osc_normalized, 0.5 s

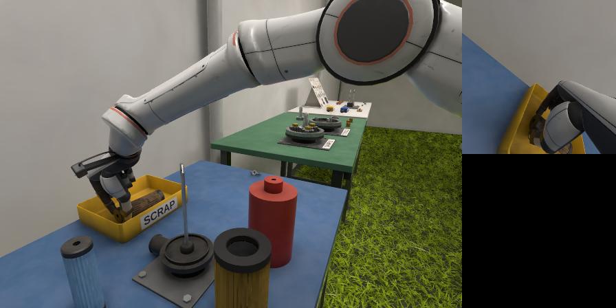R 905 -74 34, -2 -16 -99, 99 -17 0, 21, tips 21 37 176, 22 96 178, 9 64 89, -15 61 79, -31 59 73. Camera 393 319 383, 41 -86 -31, -90 -43 0

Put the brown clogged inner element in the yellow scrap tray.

[0.002, -0.004, -0.001, 0.000, 0.000, -0.001, 0.56, -0.001, -0.062, 0.002, -0.001, 0.057, 0.002, 0.000, -0.007, 0.012, -0.003, -0.006, 0.013, -0.005, -0.006, 0.012]
